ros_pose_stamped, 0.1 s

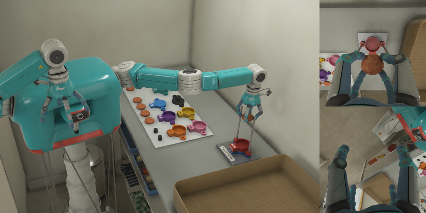R 346 -78 1313, 0 0 -100, 0 100 0, 126, tips 0 -73 123, 72 0 123, 0 72 123, -72 0 123. L 378 706 1074, -1 -1 -100, 80 60 -1, 48, tips 0 30 123, 31 0 123, 0 -31 123, -30 0 123. Base. Camera 1299 -241 1925, -74 40 -54, 47 88 0
right_pose: {position: {x: 0.3462, y: -0.0779, z: 1.3128}, orientation: {x: 0.000, y: -1.000, z: 0.000, w: 0.001}}
right_gripper: {position: 0.1261}
right_thumb: {thumb_x: 0.0000, thumb_y: -0.0726, thumb_z: 0.1232}
right_index: {index_x: 0.0724, index_y: 0.0000, index_z: 0.1233}
right_middle: {middle_x: 0.0000, middle_y: 0.0724, middle_z: 0.1233}
right_ring: {ring_x: -0.0724, ring_y: 0.0000, ring_z: 0.1233}
left_pose: {position: {x: 0.3783, y: 0.7064, z: 1.0736}, orientation: {x: -0.449, y: -0.894, z: 0.005, w: 0.003}}
left_gripper: {position: 0.0479}
left_thumb: {thumb_x: 0.0000, thumb_y: 0.0302, thumb_z: 0.1230}
left_index: {index_x: 0.0310, index_y: 0.0000, index_z: 0.1227}
left_middle: {middle_x: 0.0000, middle_y: -0.0311, middle_z: 0.1228}
left_ring: {ring_x: -0.0304, ring_y: 0.0000, ring_z: 0.1229}
base: {forward: 0.0000, left: 0.0000, turn_left: 0.000}

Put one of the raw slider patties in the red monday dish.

right_pose: {position: {x: 0.3459, y: -0.0779, z: 1.3130}, orientation: {x: 0.000, y: -1.000, z: 0.000, w: 0.001}}
left_pose: {position: {x: 0.3777, y: 0.7062, z: 1.0183}, orientation: {x: -0.450, y: -0.893, z: 0.003, w: 0.002}}
left_gripper: {position: 0.0331}
left_thumb: {thumb_x: 0.0000, thumb_y: 0.0257, thumb_z: 0.1217}
left_index: {index_x: 0.0232, index_y: 0.0000, index_z: 0.1206}
left_middle: {middle_x: 0.0000, middle_y: -0.0235, middle_z: 0.1208}
left_ring: {ring_x: -0.0227, ring_y: 0.0000, ring_z: 0.1207}
base: {forward: 0.0001, left: 0.0000, turn_left: 0.000}
